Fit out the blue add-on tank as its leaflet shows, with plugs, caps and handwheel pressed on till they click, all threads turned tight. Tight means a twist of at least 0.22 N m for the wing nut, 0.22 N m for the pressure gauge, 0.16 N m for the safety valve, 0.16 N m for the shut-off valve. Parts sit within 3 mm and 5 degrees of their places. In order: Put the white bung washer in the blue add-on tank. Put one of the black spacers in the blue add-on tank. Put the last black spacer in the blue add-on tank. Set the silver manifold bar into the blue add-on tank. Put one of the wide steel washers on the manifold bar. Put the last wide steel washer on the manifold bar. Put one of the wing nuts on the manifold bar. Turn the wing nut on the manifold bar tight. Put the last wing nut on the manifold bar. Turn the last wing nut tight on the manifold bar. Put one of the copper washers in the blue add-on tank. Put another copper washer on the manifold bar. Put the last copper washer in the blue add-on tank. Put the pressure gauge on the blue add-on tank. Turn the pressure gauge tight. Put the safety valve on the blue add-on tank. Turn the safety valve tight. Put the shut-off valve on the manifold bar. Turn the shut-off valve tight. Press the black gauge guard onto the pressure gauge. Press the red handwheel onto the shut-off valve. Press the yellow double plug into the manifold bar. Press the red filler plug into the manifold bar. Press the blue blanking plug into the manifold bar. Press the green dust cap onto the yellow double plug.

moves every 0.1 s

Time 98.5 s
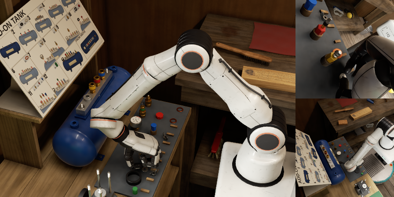C539 R500812532505598483597500526000t525551653i526584656m509561601r486557591l470556582e536673517

R500482501500497500500t500498501i500501501m500500499r500500499l501500500
R499479503501495500500t500502501i500497501m499501505r500500504l500500503
R496472508501491500500t500503501i500496501r500500504
R494465514502487500500
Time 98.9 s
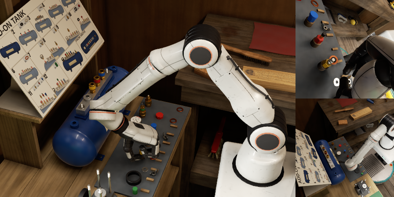C539 R498801535506599484593500536000t525553654i526581657m509562605r486557594l470556584e541668516

R489461523502483501500t500504500i501495500l500500501
R486460531502479501500t500503500i501495500
R484461537503475501500t500503500i501494499
R482463539504472501500t500503500
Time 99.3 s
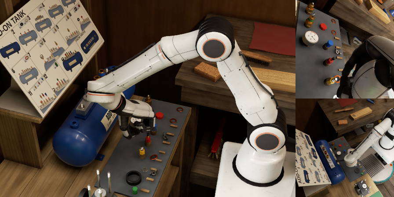C539 R492784550508599489575501566000t525557655i527576657m509562605r486557594l470556585e549662515

R481467541504471501500t500499500i500499499
R482470542503471502500t500501499i500497499m500500498r500500498l501500498
R483472542503471503500t500502499m500500496r500500496l501500496
R482473543503470503500t500504498i500496498m500500495r500500496
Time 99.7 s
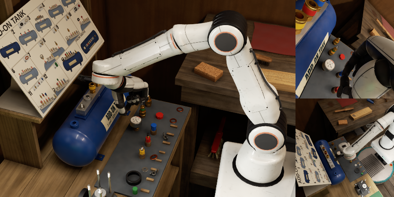C539 R484771569509599495539501592000t524557654i527575657m509562602r486557591l470556582e558658516

R481474545503470504500t500502499i500498499m500500495r500500496l501501496
R480474547502470504500i501498499m500500496r500500496l500501497
R481477546502471504500m500500496r500501497
R481478548502472505500i501499499r499501498
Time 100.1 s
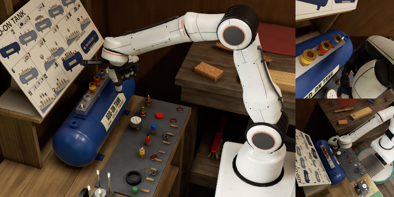C539 R475761590506600499495502600000t524557654i527574656m509562597r486558587l470557578e565655519

R481479550501474505500m500500499
R480481549501477504500
R482486543501482504500r500501499
R486490537501487504500
